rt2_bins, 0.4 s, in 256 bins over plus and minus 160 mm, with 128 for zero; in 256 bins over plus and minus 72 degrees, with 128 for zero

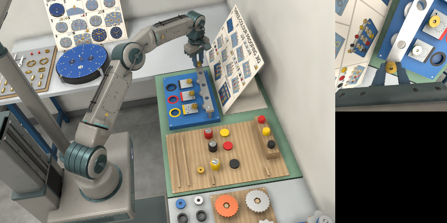R 516 513 94, 0 0 -100, -87 -49 0, 24. Base. Camera 400 -576 1037, -4 66 -75, 99 -10 -14

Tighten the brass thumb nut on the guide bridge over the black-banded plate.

0 128 128 128 127 127 93 164 128 128 128
